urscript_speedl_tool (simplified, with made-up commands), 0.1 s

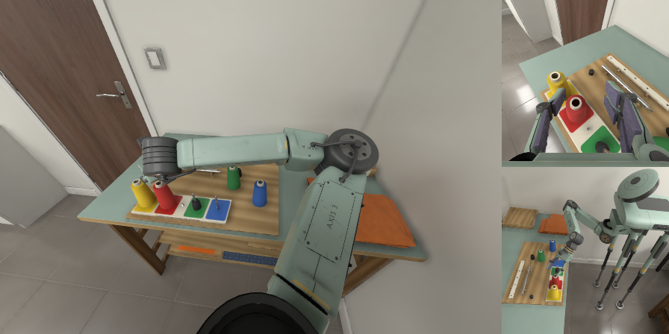R -294 359 402, -49 66 57, 71 -7 70, 66. Base. Camera 1312, 0 64 77, 100 0 0

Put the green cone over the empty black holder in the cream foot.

speedl(in_tool([-0.023, 0.209, -0.076, -0.10, -0.10, 0.18]), a=5)
rq_move(115)
set_base([0.000, 0.000, 0.00])
